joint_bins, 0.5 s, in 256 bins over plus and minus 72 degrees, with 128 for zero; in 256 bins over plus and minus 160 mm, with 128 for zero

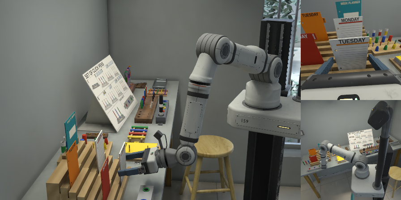R joints 17 65 100 57 -67 -13, 621 -353 858, 33 -91 -24, -94 -34 0, 110. Torso joints 554. Base. Camera 1723 303 1531, -85 -43 -32, -45 89 0

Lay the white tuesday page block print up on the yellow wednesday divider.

128 128 128 128 128 128 218 128 128 128 128
